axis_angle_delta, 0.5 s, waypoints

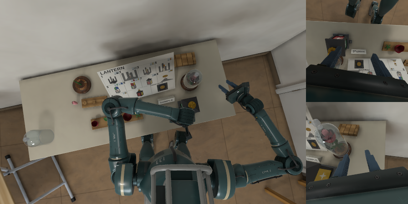R 513 -299 943, 63 43 -64, 57 -82 0, 42. L 313 -30 1033, 0 -1 -100, -7 100 -1, 80. Base. Camera 288 101 1922, 11 0 -99, 4 -100 0

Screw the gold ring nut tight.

right position: -0.1 0.0 0.0
left position: -0.6 0.8 0.2; rotation: 0.47 0.51 0.72 0.5
base: 0.0 0.0 0.0
